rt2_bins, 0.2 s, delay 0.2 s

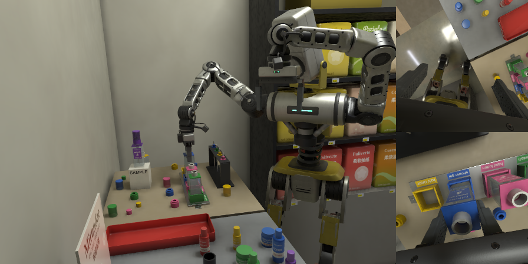R 209 -475 951, 0 0 -100, 77 64 0, 45. L 404 -9 1237, 0 0 -100, 0 -100 0, 110. Base. Camera 1290 244 1395, -83 -51 -24, -51 86 -5

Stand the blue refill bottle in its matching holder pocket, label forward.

0 128 128 117 128 128 128 163 128 128 128 128 128 128 0 128 128 128
